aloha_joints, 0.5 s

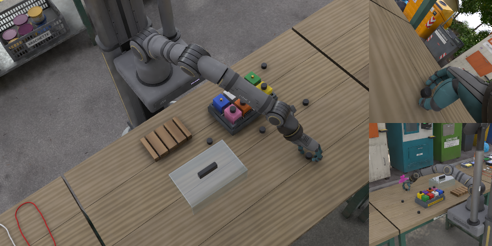R joints -9 62 17 52 -24 24 10, 693 221 15, 11 4 -99, 93 34 12, 32, tips 12 17 104, 20 62 105, 5 61 105. Torso joints 521. Base. Camera 1025 -375 1285, -47 23 -85, 57 81 -10
[-0.164, 1.081, 0.305, 0.915, -0.418, 0.418, 0.171, 0.40, 0.012, 0.017, 0.104, 0.020, 0.062, 0.105, 0.005, 0.061, 0.105, 0.521, 0.000, 0.000, 0.000]

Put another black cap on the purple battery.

[-0.164, 1.074, 0.303, 0.926, -0.418, 0.414, 0.175, 0.30, 0.012, 0.022, 0.104, 0.020, 0.058, 0.105, 0.005, 0.056, 0.105, 0.521, 0.000, 0.000, 0.000]
